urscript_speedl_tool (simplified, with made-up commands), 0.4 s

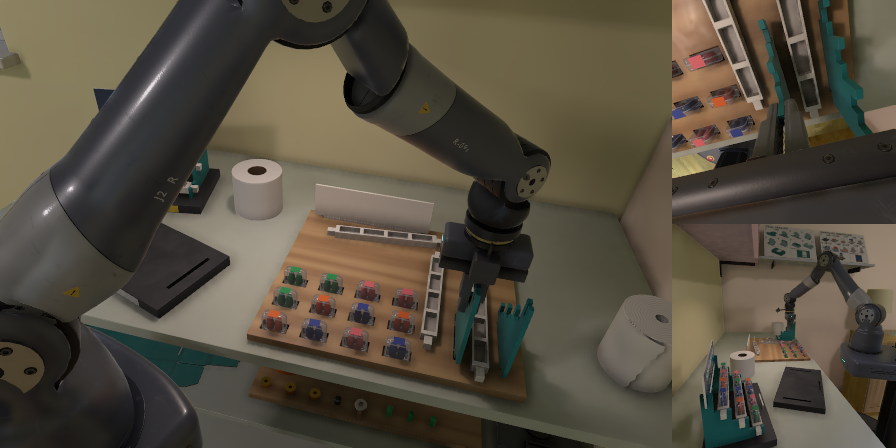R 216 472 482, 0 100 0, 97 0 -23, 6. Base. Camera 1320, 3 58 82, 100 -5 0

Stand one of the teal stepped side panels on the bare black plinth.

speedl(in_tool([0.012, -0.053, -0.138, -0.01, 0.00, -0.14]), a=5)
rq_move(244)
set_base([0.000, 0.000, 0.000])
